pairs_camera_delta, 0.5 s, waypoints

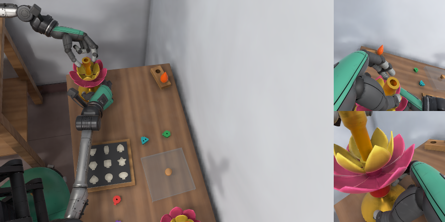R -280 -85 1046, -54 -25 81, 74 -61 30, 57, tips 19 10 124, 24 80 125, 8 83 124, -10 41 61, -21 40 56. L -270 -168 915, 36 92 17, -86 39 -33, 36, tips 15 -21 125, 24 -72 126, 7 -72 125, -10 -40 66, -21 -39 59. Base. Camera 1741, 13 -47 -87

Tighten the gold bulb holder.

R: position x=-1 y=+4 z=+9 rotation rx=-0.9 ry=+0.0 rz=+0.1 grip=-14 thumb thumb_x=-4 thumb_y=+4 thumb_z=+0 index index_x=+0 index_y=+0 index_z=+0 middle middle_x=-2 middle_y=-2 middle_z=+0 ring ring_x=+0 ring_y=+0 ring_z=+0 little little_x=+0 little_y=+0 little_z=+0 | L: position x=+0 y=-2 z=+4 rotation rx=-0.1 ry=-0.1 rz=+0.0 grip=-17 thumb thumb_x=+0 thumb_y=-10 thumb_z=+0 index index_x=+0 index_y=+10 index_z=+0 middle middle_x=+0 middle_y=+9 middle_z=+1 ring ring_x=+0 ring_y=+0 ring_z=-1 little little_x=+0 little_y=+0 little_z=-1 | base forward=+0 left=+0 turn_left=+0.0
